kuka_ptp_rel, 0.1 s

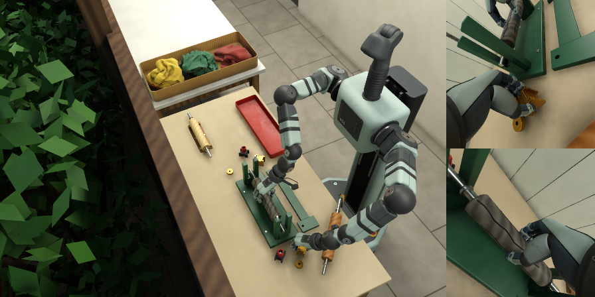R joints 109 -8 55 85 56 15 5, 539 51 90, 0 0 -100, 100 0 0, 38, tips 13 15 105, 17 65 105, 3 65 105, -11 65 102. L joints 122 46 8 99 -9 -13 -87, 499 289 43, 3 -1 -100, -63 78 -3, 27, tips 13 -14 105, 19 -54 106, 4 -54 106, -11 -53 102. Torso joints 735. Base. Camera 914 783 1487, -18 -60 -78, -92 39 -9

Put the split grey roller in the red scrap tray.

R: PTP_REL {A1 1.88, A2 0.76, A3 1.72, A4 0.40, A5 1.45, A6 -1.59, A7 -0.51}
R: GRIP(22.7)
L: PTP_REL {A1 0.00, A2 -0.02, A3 0.02, A4 -0.05, A5 0.02, A6 -0.06, A7 0.04}
L: GRIP(12.1)
